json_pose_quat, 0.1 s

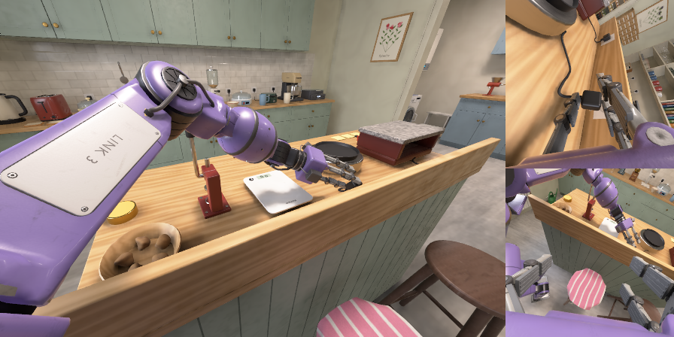R 327 -256 330, 41 66 -63, 87 -48 7, 128. L 788 -92 77, 30 -87 -38, -7 -42 91, 39. Head 19 29. Camera 214 30 390, 83 29 -48, 32 -95 0
{"right": {"position": [0.327, -0.256, 0.330], "rotation": [0.191, -0.767, -0.474, -0.388], "gripper": 0.128}, "left": {"position": [0.788, -0.092, 0.077], "rotation": [0.538, 0.828, 0.055, 0.147], "gripper": 0.039}, "head": [0.331, 0.500]}

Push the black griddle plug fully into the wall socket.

{"left": {"position": [0.788, -0.102, 0.075], "rotation": [0.579, 0.804, 0.096, 0.100], "gripper": 0.001}, "head": [0.329, 0.500]}
